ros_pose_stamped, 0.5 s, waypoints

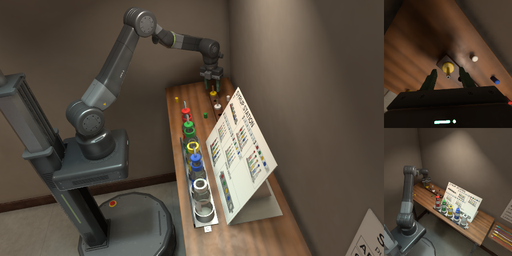R 631 295 69, 0 0 -100, 76 -65 0, 54. Base. Camera 425 -963 892, 4 76 -65, 98 -15 -11
pose: {position: {x: 0.6308, y: 0.2945, z: 0.0686}, orientation: {x: -0.908, y: -0.419, z: 0.000, w: 0.000}}
gripper: {position: 0.0543}
base: {forward: 0.0000, left: 0.0000, turn_left: 0.000}

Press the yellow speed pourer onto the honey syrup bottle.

pose: {position: {x: 0.6304, y: 0.2945, z: 0.0434}, orientation: {x: -0.909, y: -0.418, z: -0.003, w: 0.000}}
base: {forward: 0.0001, left: -0.0001, turn_left: -0.001}
